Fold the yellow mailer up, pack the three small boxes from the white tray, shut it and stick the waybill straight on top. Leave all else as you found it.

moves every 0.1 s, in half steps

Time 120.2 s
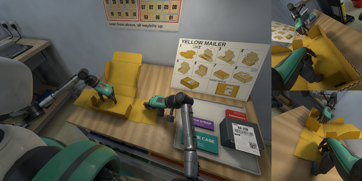C548 R514657347484598510415481550031t516515607i516577607m506544574r490540566l478539560e532624253 L450654367501600500404501528045t514494623i515411624m506456574r490460566l479461559e358629338

R502504503t500502499
Rt500503499 Li501501501
Rt500503499
hold
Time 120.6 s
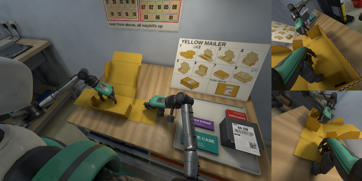C548 R515657347484598510415481550029t516516607i516577607m506544574r490540566l478539560e532624253 L450654367501600500404501528045t514494623i515411624m506456574r490460566l479461559e358629338

hold
Rt499502499
R498504504
R494504506
R491504508499500503500
R491502508501500506500
R492498505505500511500
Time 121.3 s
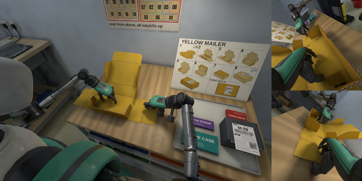C548 R515656347482598510416479550030t516515607i516577607m506544574r490540566l478539560e532625253 L450654367501600500404501528045t514494623i515411624m506456574r490460566l479461559e358629338

R493494504510500515500t500503499
R494488506512500519500 Li501500501
R494482506511500521500t501504498 Lt500492501
R492478505511500521500
